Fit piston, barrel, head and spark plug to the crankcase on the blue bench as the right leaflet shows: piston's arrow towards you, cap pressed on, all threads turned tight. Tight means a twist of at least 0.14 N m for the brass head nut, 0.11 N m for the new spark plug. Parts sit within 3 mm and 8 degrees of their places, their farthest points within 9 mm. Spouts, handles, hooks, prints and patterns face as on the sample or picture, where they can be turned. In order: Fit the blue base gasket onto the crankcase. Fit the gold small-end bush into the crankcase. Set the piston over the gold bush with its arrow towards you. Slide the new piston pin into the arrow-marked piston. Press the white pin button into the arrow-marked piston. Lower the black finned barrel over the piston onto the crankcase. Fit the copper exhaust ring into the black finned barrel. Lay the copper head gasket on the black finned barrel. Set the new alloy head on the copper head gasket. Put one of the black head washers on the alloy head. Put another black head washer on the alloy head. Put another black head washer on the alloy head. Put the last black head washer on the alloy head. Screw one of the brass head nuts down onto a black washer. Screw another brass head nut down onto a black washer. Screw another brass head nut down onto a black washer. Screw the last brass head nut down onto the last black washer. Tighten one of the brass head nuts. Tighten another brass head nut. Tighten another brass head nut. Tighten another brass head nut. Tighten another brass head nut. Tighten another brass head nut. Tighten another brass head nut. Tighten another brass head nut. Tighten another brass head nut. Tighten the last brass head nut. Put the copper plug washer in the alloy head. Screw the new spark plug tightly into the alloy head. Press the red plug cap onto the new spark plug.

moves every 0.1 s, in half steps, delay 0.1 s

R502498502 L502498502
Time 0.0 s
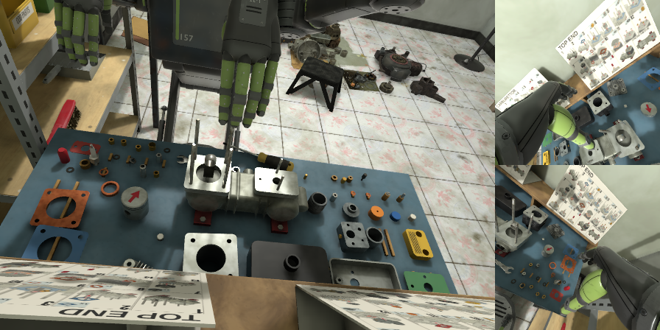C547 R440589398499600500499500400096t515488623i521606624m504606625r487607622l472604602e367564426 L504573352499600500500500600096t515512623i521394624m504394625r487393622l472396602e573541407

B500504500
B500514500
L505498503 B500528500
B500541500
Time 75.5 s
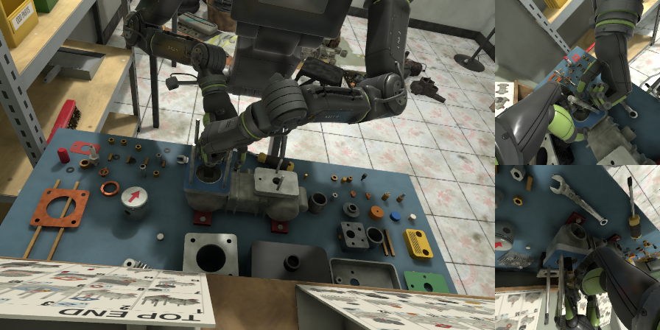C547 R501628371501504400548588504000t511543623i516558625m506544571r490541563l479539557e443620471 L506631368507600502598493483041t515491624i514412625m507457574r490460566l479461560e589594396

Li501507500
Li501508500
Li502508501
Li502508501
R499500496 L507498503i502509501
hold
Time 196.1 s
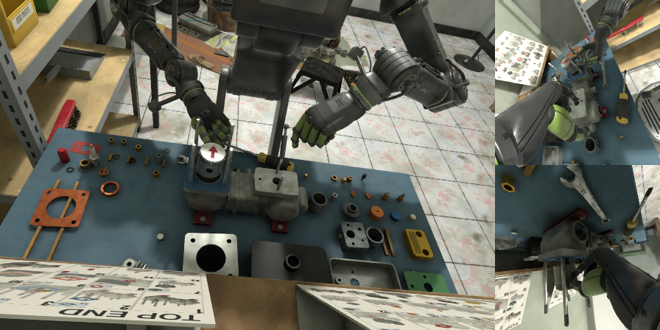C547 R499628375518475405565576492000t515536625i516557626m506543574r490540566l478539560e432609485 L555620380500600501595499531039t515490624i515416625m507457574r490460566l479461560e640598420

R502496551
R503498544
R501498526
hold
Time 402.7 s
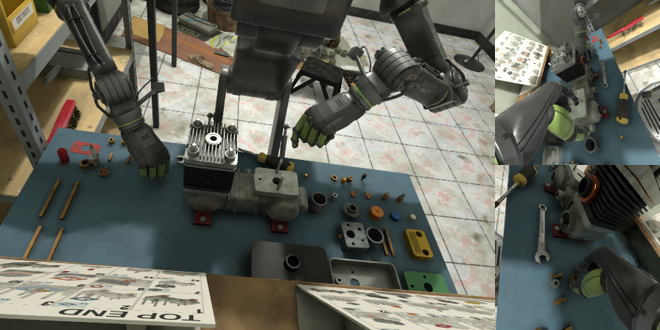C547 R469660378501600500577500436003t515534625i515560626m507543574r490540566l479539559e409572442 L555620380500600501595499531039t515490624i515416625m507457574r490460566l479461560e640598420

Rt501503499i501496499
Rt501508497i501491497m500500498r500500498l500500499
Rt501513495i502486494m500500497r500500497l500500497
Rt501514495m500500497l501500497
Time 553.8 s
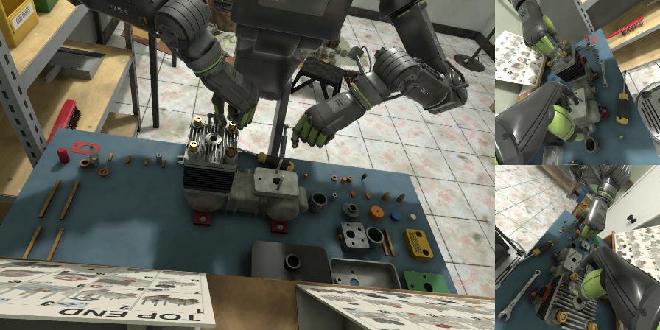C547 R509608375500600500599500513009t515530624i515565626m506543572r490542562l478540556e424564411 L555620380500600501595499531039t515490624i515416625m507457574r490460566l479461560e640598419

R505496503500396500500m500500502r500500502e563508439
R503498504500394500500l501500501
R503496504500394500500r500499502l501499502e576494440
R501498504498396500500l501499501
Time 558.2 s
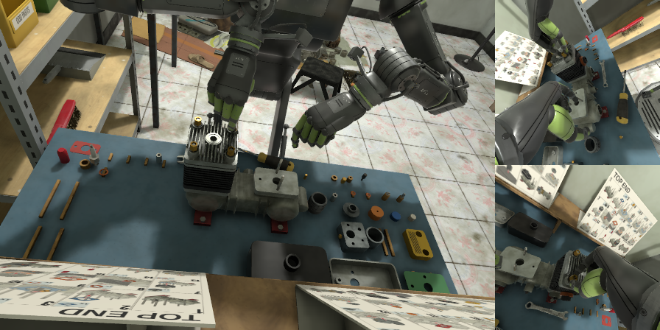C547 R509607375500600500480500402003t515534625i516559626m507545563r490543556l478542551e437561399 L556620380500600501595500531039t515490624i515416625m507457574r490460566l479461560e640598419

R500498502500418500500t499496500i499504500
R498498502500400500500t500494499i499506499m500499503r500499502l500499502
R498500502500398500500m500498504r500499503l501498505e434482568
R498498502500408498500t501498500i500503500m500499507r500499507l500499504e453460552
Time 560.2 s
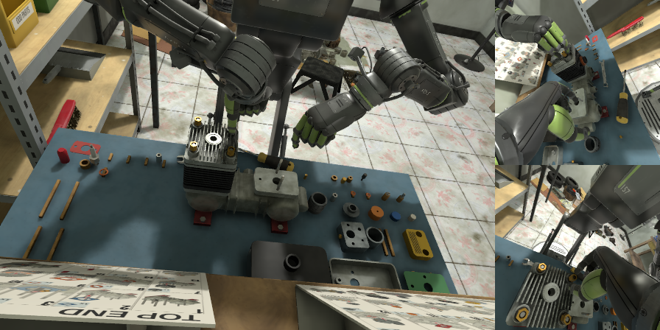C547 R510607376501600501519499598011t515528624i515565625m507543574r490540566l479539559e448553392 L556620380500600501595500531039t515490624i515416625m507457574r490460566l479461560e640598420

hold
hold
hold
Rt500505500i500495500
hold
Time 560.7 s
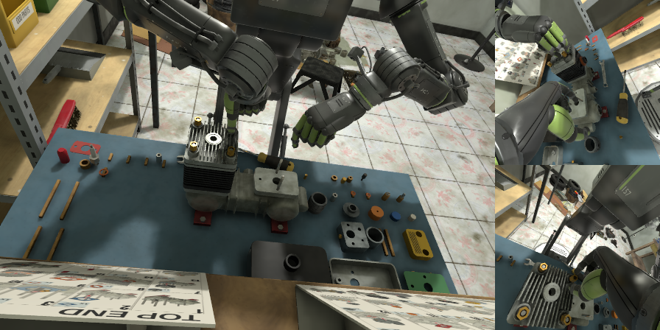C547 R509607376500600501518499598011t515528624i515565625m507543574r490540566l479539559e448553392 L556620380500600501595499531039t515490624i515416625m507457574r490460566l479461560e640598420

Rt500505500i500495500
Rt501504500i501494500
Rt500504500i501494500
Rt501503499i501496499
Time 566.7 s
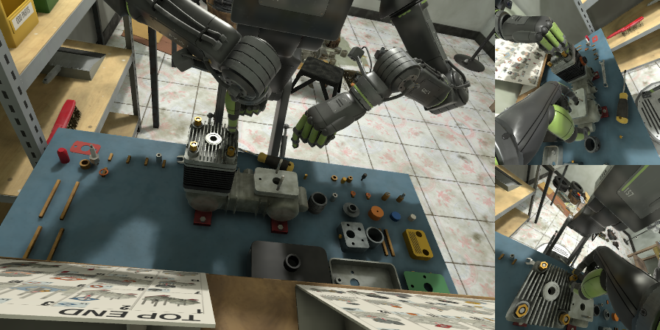C547 R510607376500600501515499599004t515533624i516560626m506544574r490540566l479539560e449550391 L556620380500600501595500531039t515490624i515416625m507457574r490460566l479461560e640598420

Rt500504500i500499500
Ri501495498
Rt501509497i502489496m500500497r500501498l500500498
R498498502500528500500t502515494i503483493r500500497l501500497
R498498502498570500500t502515494i503483494m500500497r500500497
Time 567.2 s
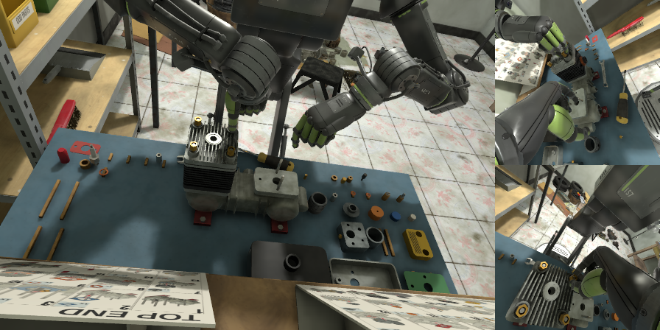C547 R510607376500600501523500597001t515535624i516558625m506544572r490540564l479539558e448551392 L556620380500600501595500531039t515490624i515416625m507457574r490460566l479461560e640598420

R498498500498596500500t502516494m500500497r500500497l501501497e429500543
R496498503500604498500i502483494m500500497r500500497
R496498503500606498500m500500497r500500497l500500498e426492557
R498498502500608498500m500500497r500500497l500500498
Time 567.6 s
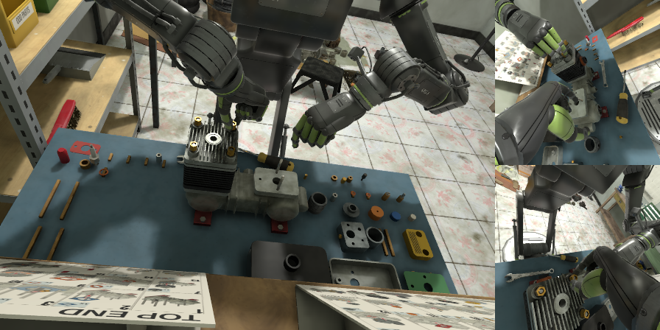C547 R509607376500600500584500555000t514536624i516558626m506544568r490540560l479540555e431550403 L555620380500600501595500531039t515490624i515416625m507457574r490460566l479461560e640598420

R498498500500600500500e444480556
R498498502500588500500t504515495m500500497r500501498l500501498e462468544
R498498502498580500500
R498498502498572500500m500500497r500501498l500501498e481462528
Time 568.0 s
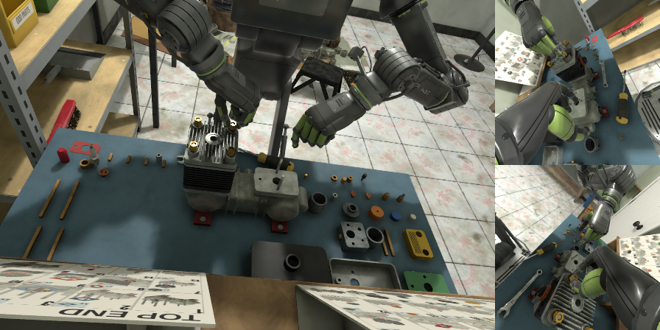C547 R509608376499600501600501496001t514535624i516558626m506544566r490541558l479540553e423546411 L556620380500600501595500531039t515490624i515416625m507457574r490460566l479461560e640598420

R498498502498566500500
R499500504500564500500e492486512
R499500506500566500500m500501499r499502499l500501499e491522506
R499500504500570500500
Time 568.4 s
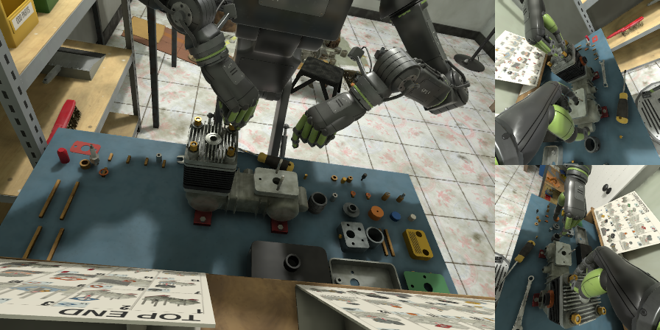C547 R509608376500600501585501448001t515535624i516558626m506545563r490541556l478541551e421540415 L556620380500600501595499531039t515490624i515416625m507457574r490460566l479461560e640598419

R499500504500574500500
R499500504498580502500
R501500504498590502500
R501500504500598502500
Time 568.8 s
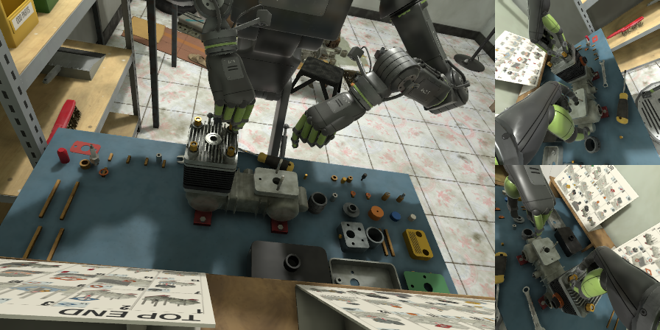C547 R509608375500600500542500409001t515536624i516558626m506545563r490543556l478542551e422545412 L555620380500600501595499531039t515490624i515416625m507457574r490460566l479461560e640598419

R501500504500602502500e583502423
R501498504498580502500
R501498504498540502500
hold
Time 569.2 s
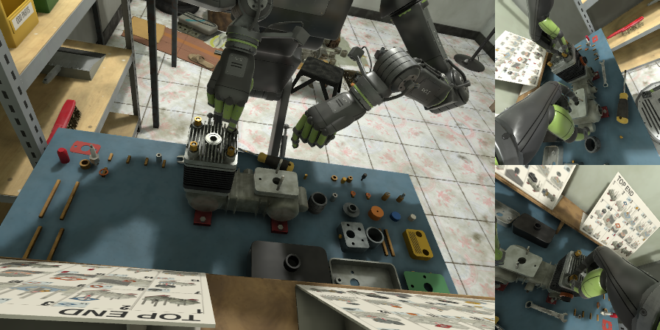C547 R509608375500600499479499402001t515535624i516558626m506545563r490543556l478542551e438547398 L556620380500600501595500531039t515490624i515416625m507457574r490460566l479461560e640598420

hold
Rt502512496i502487495
R500498502500492502500t501504499i501496499
R500498502500456502500t500499500i500501500
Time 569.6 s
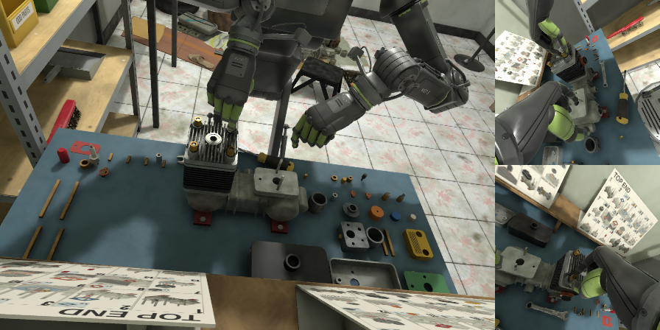C547 R509608375500600500481499402002t515535624i516558626m506545563r490543556l478542551e438546398 L555620380500600501595499531039t515490624i515416625m507457574r490460566l479461560e640598420

R500500502500418500500t500497500i500503500
R498498502500402500500t499495500i499505500
R498498502500402500500t499494500i499505499m500498504r500498504l500498504e434488568
R500498502500410498500t500497500i499504499m500499504r500499504l500499503e456476554
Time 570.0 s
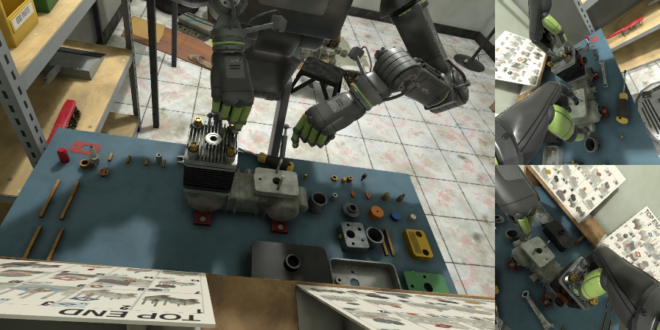C547 R509608376499600500538501407008t515531624i515563626m506545563r490543556l478542551e427547407 L555620381500600501595500531039t515490624i515416625m507457574r490460566l479461560e640598420

R502496500500420498500i500501500m500500505r500498507l501498505
R502494500500428498500m500500503l501500503
R500498500500432500500r500500504l500500503
R500498498500434500500m500498504r500500502l500500502
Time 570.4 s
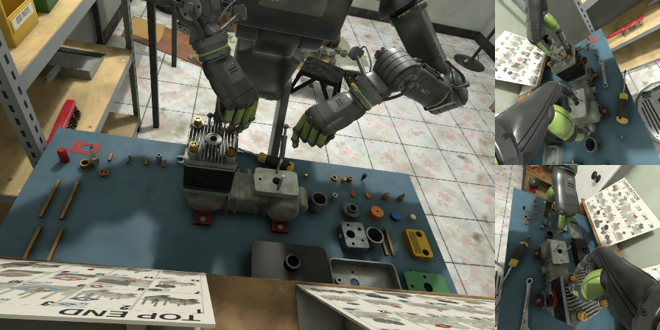C547 R509608376499600500586501450011t515529624i515565626m506544568r490540564l478540557e420542415 L556620380500600501595499531039t515490624i515416625m507457574r490460566l479461560e640598419

R502498500500434500500m500499504r500500502e502526489
R503498504500428498500l501500501e509554482
R501498504500420500500m500500502r500500501l501500501e517558472
R501498504500414500500m500501502
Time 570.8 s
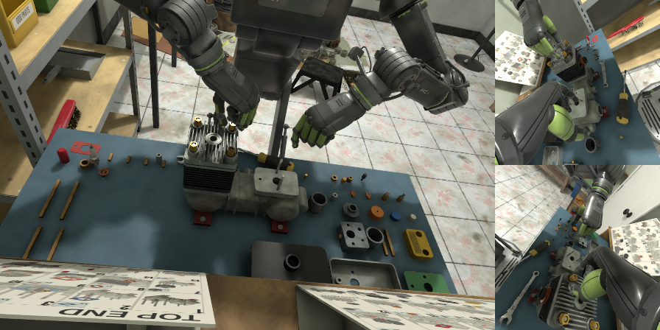C547 R509608376500600500600500494010t515529624i515565626m506543572r490540565l478540558e421548413 L555620380500600501595499531039t515490624i515416625m507457574r490460566l479461560e640598419

R503496504500404500500l500499501
R503500504500398500500e563512439
R502498502500396500500
R502498502500396500500
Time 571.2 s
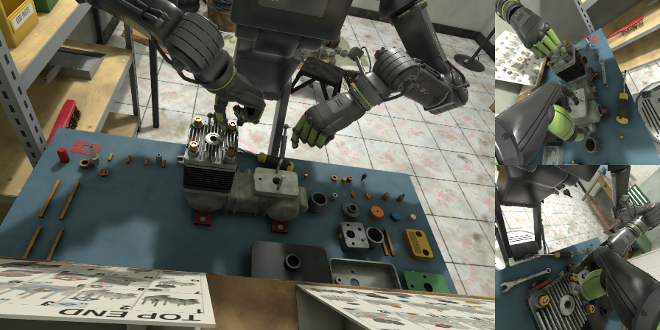C547 R509608376500600500579500562010t515529624i515565626m506543574r490540566l478539559e431554403 L555620380500600501595499531039t515490624i515416625m507457574r490460566l479461560e640598419

R501498504498396500500e583492445
R499498504498412500500
R500498502498452502500
R498500502500486502500
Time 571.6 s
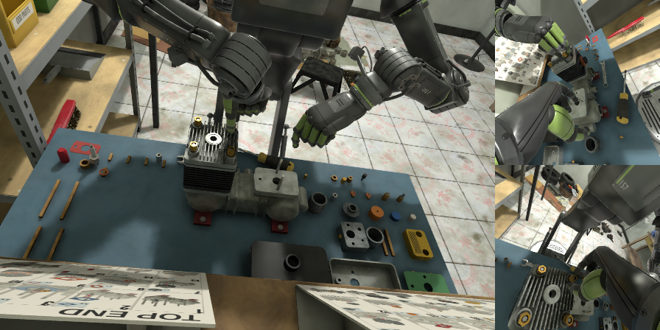C547 R510607376500600500520500598010t515529624i515565626m506543574r490540566l478539559e448554392 L556620380500600501595500531039t515490624i515416625m507457574r490460566l479461560e640598420

hold
hold
hold
Rt500503500i500496500
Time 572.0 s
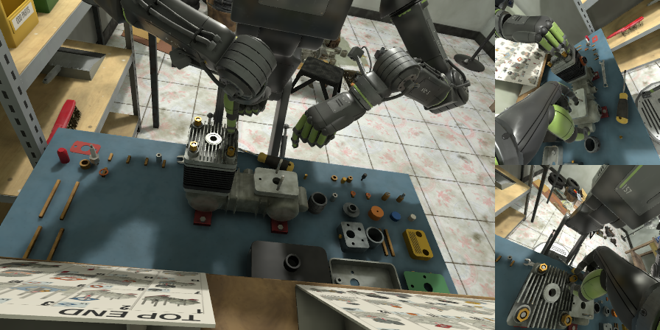C547 R509607376500600501520499598010t515529624i515565626m506543574r490540566l478539559e448554392 L555620380500600501595499531039t515490624i515416625m507457574r490460566l479461560e640598420

Rt500504500i500494500
R500500502t500504500i501494500
Rt500504500i501494500
Rt500503500i500499499
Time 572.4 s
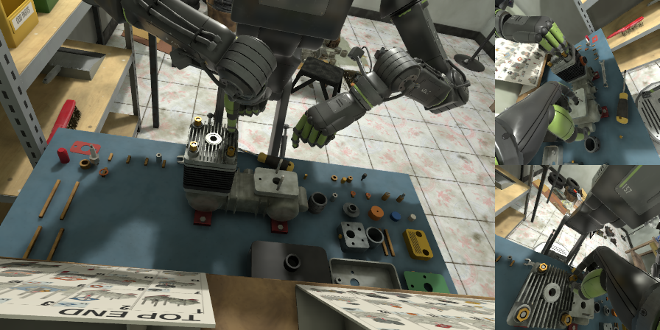C547 R510607376500600500520499598003t515533624i516559626m506544574r490540566l478539559e448554392 L556620380500600501595500531039t515490624i515416625m507457574r490460566l479461560e640598420

Rt500499500i500497499
Rt500505498i501491497m500500499
R500498502500508500500t501512496i502485495m500500497r500500497l501501497e498494500
R498498500498544500500t501516495i503481493m500500497e469492516
R498498500498582500500t502516495m500500497r500500497
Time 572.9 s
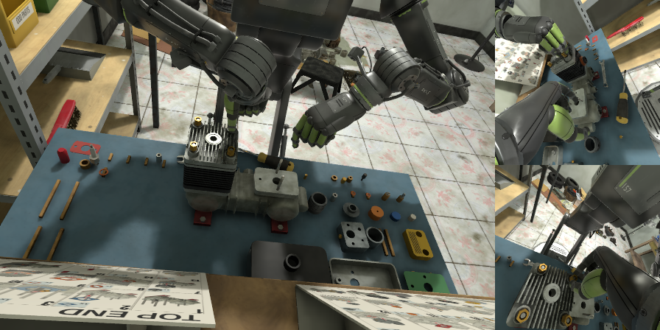C547 R510608376500600501522499598002t515534624i516557625m506544573r490540565l478539559e448553392 L556620380500600501595499531039t515490624i515416625m507457574r490460566l479461560e640598420

R498496500500600498500m500500497r500500497l501500498
R498498500500604498500m500500497l500500498e425494554
R496498501500606500500i503483493m500500497r500500497l500500498
R496498501498604500500m500500497r500501497l500500498
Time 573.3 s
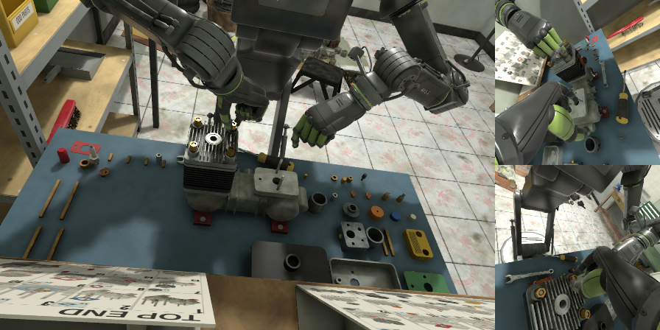C547 R510608376500600500579500562001t515534624i516557626m506544569r490540561l479540555e433553401 L555620380500600501595500531039t515490624i515416625m507457574r490460566l479461560e640598420

R498498500498596498500e448478555
R496498501500588498500m500500497r500501497l500501498
R496498503500580500500e478464531
R498498502498574500500
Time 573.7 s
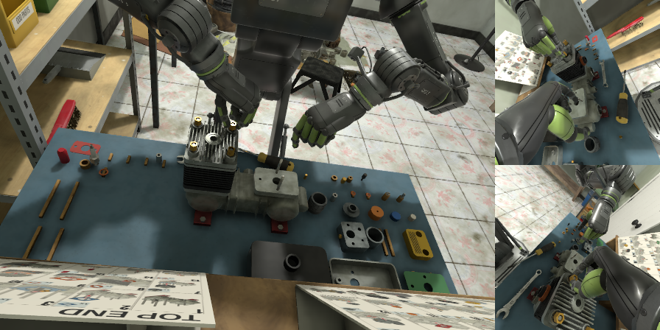C547 R510608376500600500600500493001t515535624i516557626m507544566r490541558l478540553e422549412 L556620381500600501595499531039t515490624i515416625m507457574r490460566l479461560e640598419

R499498504498570500500t502514495m500501498r500501499l500501499e491486514
R499498504500568500500e495512505
R499498504500570500500
R499498504500574500500
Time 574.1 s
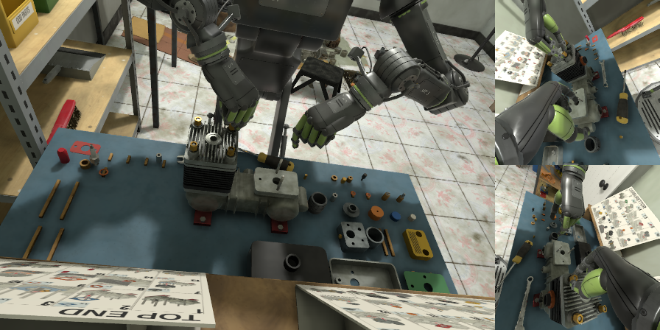C547 R509608375499600500582501443001t514535624i516557626m507545563r490542556l478542551e420546415 L556620380500600501595499531039t515490624i515416625m507457574r490460566l479461560e640598419

R499498504498582500500
R499498504498588500500
R499498504500594500500e561504437
R501498504500600502500
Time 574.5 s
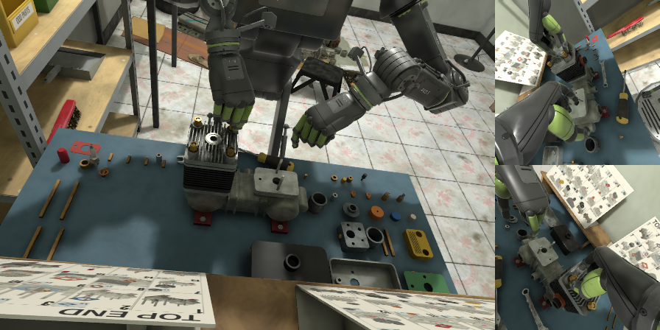C547 R509608375501600500526500403001t515535624i516557626m507545563r490542556l478542551e428549406 L555620380500600501595499531039t515490624i515416625m507457574r490460566l479461560e640598419

R501498504498584502500
R501498504498544502500
hold
hold
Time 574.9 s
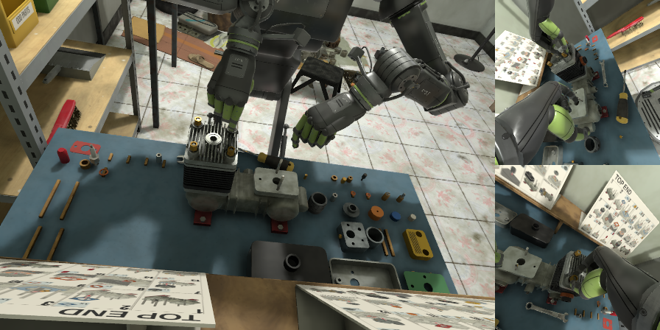C547 R509608375500600499479499402002t514535624i516557625m507545563r490542556l478542551e438550398 L556620380500600501595500531039t515490624i515416625m507457574r490460566l479461560e640599419

Rt503512496i502486495r500501500
R501498504500494502500t501505499i501495499
R501498504502456500500t500499500i500501500r500499500e461488530
R500498502502416500500t500497500i500502500r500499500
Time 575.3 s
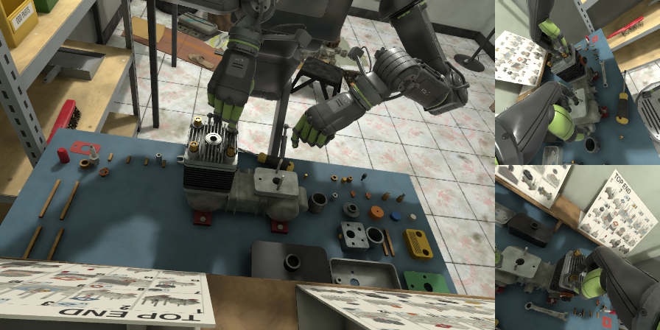C547 R509608375499600499485499401002t514534624i516558626m507545563r490543556l478542551e435549400 L556620380500600501595500531039t515490624i515416625m507457574r490460566l479461560e640598419

R498498502500400500500t500495500i500504499
R496500503500400500500e436486568
R498498502500408498500t500499500
R502496502500420498500
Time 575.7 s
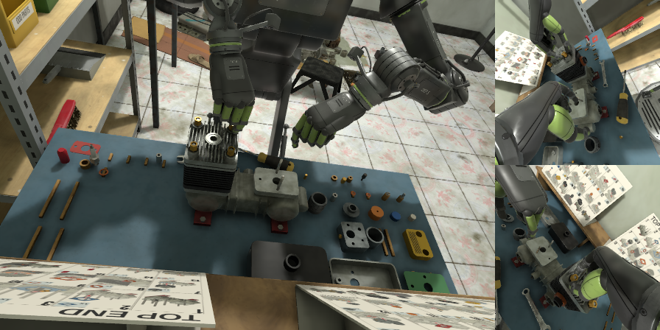C547 R509608376499600500554501416009t514530624i516563625m507545563r490542556l478542551e421546413 L555620381500600501595499531039t515490624i515416625m507457574r490460566l479461560e640598420

R502496500500426498500
R500496500500430498500i499502500m500500502r500499502l500499501
R500498500500432500500t500499500m500499507r500499506l500500503
R500498500500430500500m500499505l500499503e513500483
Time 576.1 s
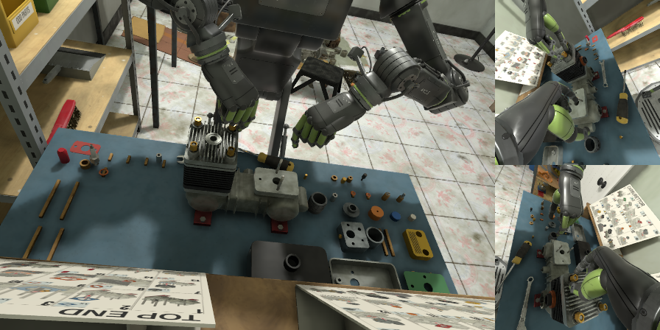C547 R509608376499600500590501457009t515530624i515564625m507545564r490541558l478541552e420545415 L556620380500600501595499531039t515490624i515416625m507457574r490460566l479461560e640598420

R502498502500426500500m500498505l501498506
R502498502498420500500m500499504r500500502
R503498504500414498500m500499504r500500502
R501498504500404500500r500500502l500500502e547518450
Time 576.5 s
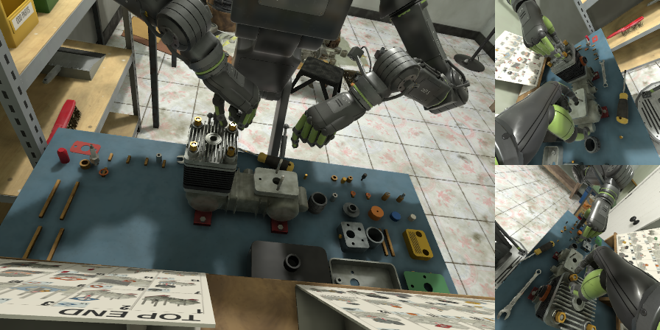C547 R509608375499600500599501513009t514530624i515565625m507543571r490541563l479539558e425549408 L555620380500600501595499531039t515490624i515416625m507457574r490460566l479461560e640598420

R501498504500398500500m499500502r500500502
R503498504500394500500e574510439
R503498504500394500500m500501501r500500501
R502498502500394500500m500501501e583502447
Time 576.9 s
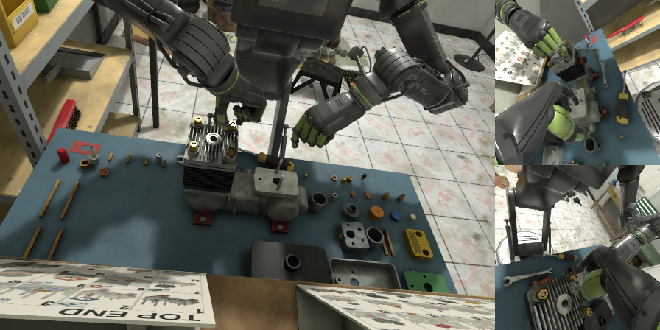C547 R509608376500600500569500572009t514530624i515565625m506542573r490541565l478539559e436551399 L555620380500600501595499531039t515490624i515416625m507457574r490460566l479461560e640598419

R500500502500410502500m500501501
R498498502498452502500
hold
hold
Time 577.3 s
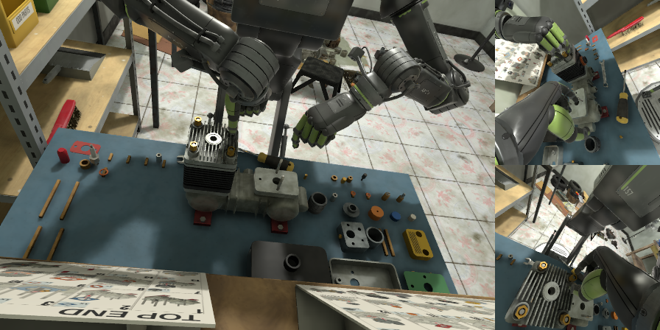C547 R510608376500600501515499599010t514530624i515565625m506543574r490541565l478539559e449551392 L556620380500600501595500531039t515490624i515416625m507457574r490460566l479461560e640598420

hold
R500498502500500500500
Rt500502500i500497500
Rt501504500i501496500
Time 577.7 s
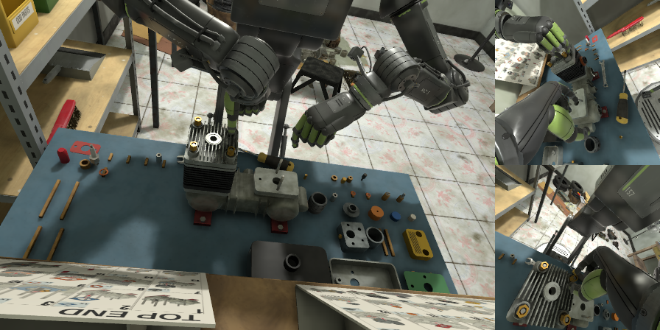C547 R509607376500600500515499599010t514530624i515565625m506543574r490541565l478539559e449551391 L556620380500600501595499531039t515490624i515416625m507457574r490460566l479461560e640598420

Ri501495500
Rt500503500i500495500
Rt500503500i500496500
Ri500495500
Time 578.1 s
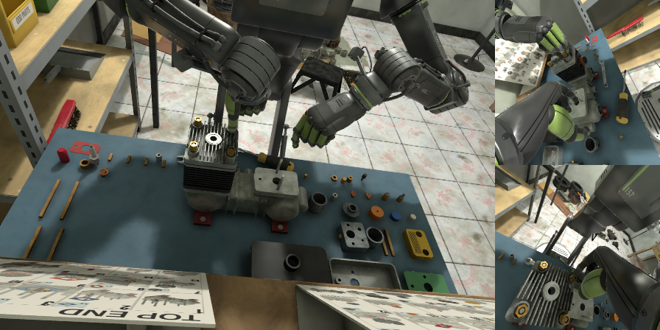C547 R510607376500600500515499599004t515533624i516560625m506543574r490541565l478539559e449551391 L556620380500600501595500531039t515490624i515416625m507457574r490460566l479461560e640598420

Rt501503499i501495498
Rt501509497i502489496m500500497r500500498l501500498
R498500500500502500500t502516494i503484493r500500497
R498500500500534500500m500500497l501500497e478496511 Le500502498
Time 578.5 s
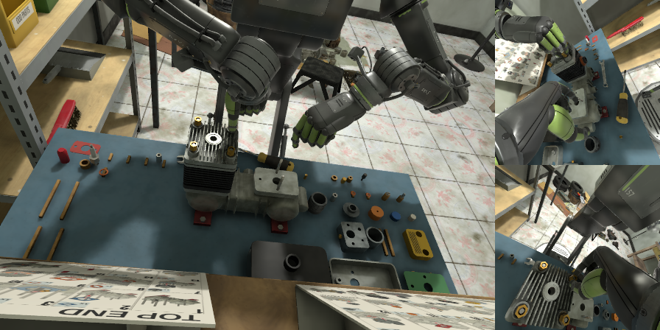C547 R510608376500600501516499599001t515535624i516558625m506544572r490541564l479539558e449551391 L556620380500600501595500531039t515490624i515416625m507457574r490460566l479461560e640598420

R498498500498574500500i503484494m500500497r500500497
R498498502498594500500m500500497l501500498
R498498502500598500500m500500497r500500497l500500498e428498549
R498498502500600498500m500500497l500500498
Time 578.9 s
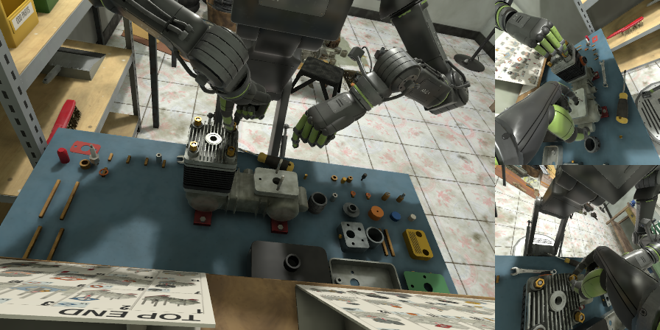C547 R510608376499600500571500571000t514535623i517558625m506544568r491540561l479539555e436551399 L555620380500600501595500531039t515490624i515416625m507457574r490460566l479461560e640598420

R498498502500600498500m500500497r499500497l500500498e434486558
R498498502500598500500
R498498502500596500500t504514495m500500497r500501498l500501498
R498498502498586498500e469460541
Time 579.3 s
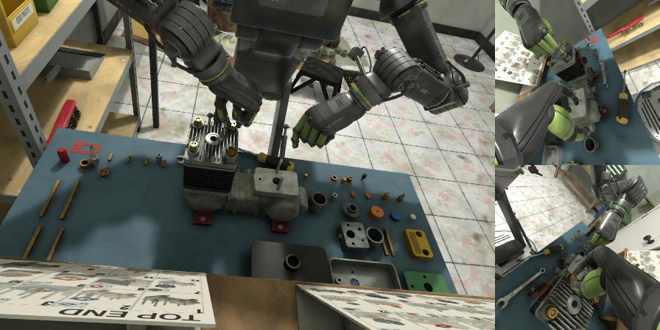C547 R510608376499600500599501513000t514536623i517558625m506544565r490540558l479539553e426548408 L556620381500600501595499531039t515490624i515416625m507457574r490460566l479461560e640598419

R498498502498574498500
R499498504500566500500m500501499r499501499l500501499
R499500504500564500500e496492509
R501500506500564500500e494520503
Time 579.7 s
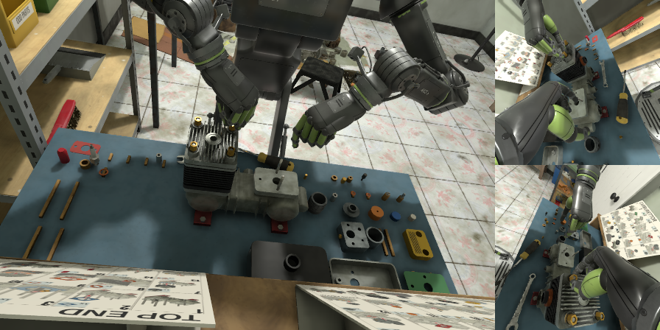C547 R509608375499600500588501453001t515536623i517558625m506545563r490542557l478541551e421540415 L556620380500600501595500531039t515490624i515416625m507457574r490460566l479461560e640598419

R501500506500564500500t504514495r500501499l500501499e497544496
R501500504500572500500e502560487
R501500504500586500500e522562467
R501500504498598502500
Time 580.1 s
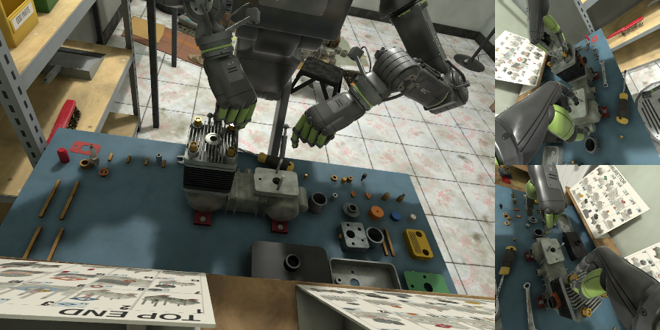C547 R509608375500600500550500413001t515536623i517558625m506545563r490543556l478542551e422551412 L555620380500600501595499531039t515490624i515416625m507457574r490460566l479461560e640598419

R501500504498600502500
R503498504498578500500
R503498504498538500500
R501498504500510502500t508515496
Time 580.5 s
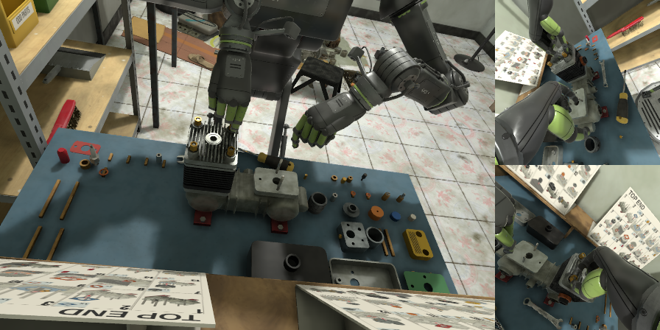C547 R509608375500600499498499400001t512535623i518557625m506545563r490543556l478542551e432555402 L556620380500600501595499531039t515490624i515416625m507457574r490460566l479461560e640598419

hold
hold
Rt504508497i500492497
R501500504500494500500t499500500i500499500
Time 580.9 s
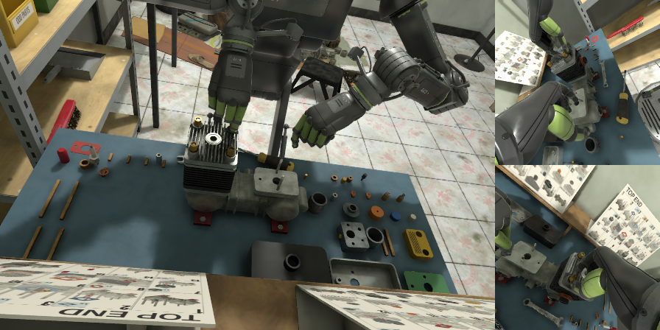C547 R509608375500600499498499400001t513535624i517558625m506545563r490543556l478542551e433555402 L555620380500600501595499531039t515490624i515416625m507457574r490460566l479461560e640598419

R500500502500456500500t500498500i500502500e463488532
R498500502502416500500t500496500i500504500
R496496503500404500500t500496500e437482565
R498496502500408500500t500498500
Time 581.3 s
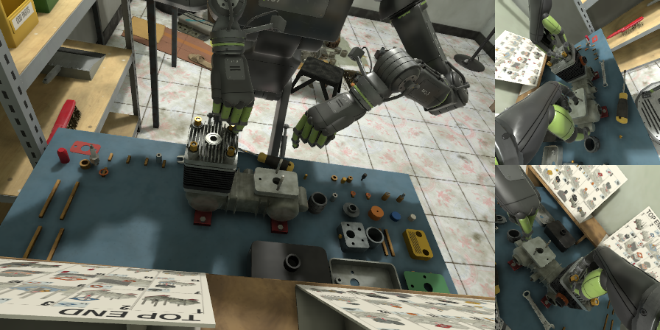C547 R509609376499600501538501408006t512532624i517561626m506545563r490543556l478542551e425553408 L556620381500600501595500531039t515490624i515416625m507457574r490460566l479461560e640599419

R500498500500414498500
R502500498500422498500
R502496498498426498500
R500496500500428498500t501500500i500501500m500500502r500499502l500499501
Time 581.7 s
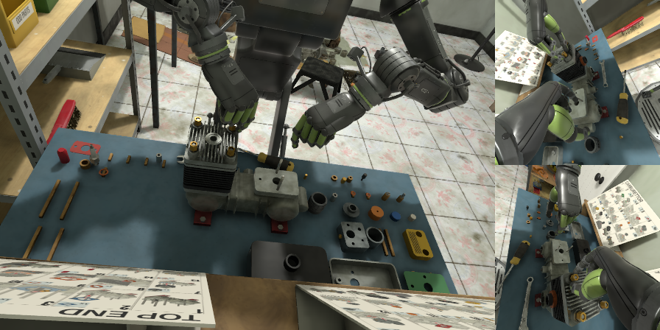C547 R509608376499600500589501454008t512531624i517563626m506545563r490543556l478542551e419550416 L555620380500600501595499531039t515490624i515416625m507457574r490460566l479461560e640597420

R500496502500426500500t502499500i499501500m500499506r500497503
R502496502500424498500m500500506r500499506l501498505e520540476
R502498502500416498500i499501500m500500504r500499504l501499503e532560465
R501500504500402500500t501499501i499501500m500500502l501499506
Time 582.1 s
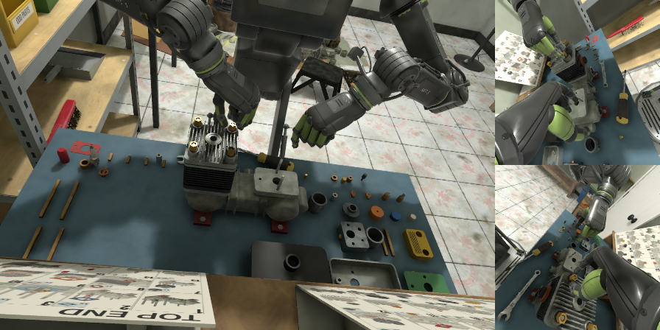C547 R509608375500600500600500502009t514530624i516564626m506544569r490541560l478540554e421553413 L555620380500600501595499531039t515490624i515416625m507457574r490460566l479461560e640598420

R503498504500394500500m500500502r500500502
R503498504500392500500m500500502r500500502l500499504
R502496502500420500500m500500502r500500502l500500502
R502498502498464500500m500500502r500500502
